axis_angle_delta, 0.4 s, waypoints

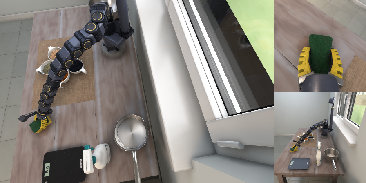R 659 -9 25, 74 -12 -66, -16 -99 0, 48. Camera 389 504 775, -26 -21 -94, -58 81 -2

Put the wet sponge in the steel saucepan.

position: 0.6 -3.7 -0.3; rotation: -0.35 0.84 -0.40 0.4; gripper: 4.4
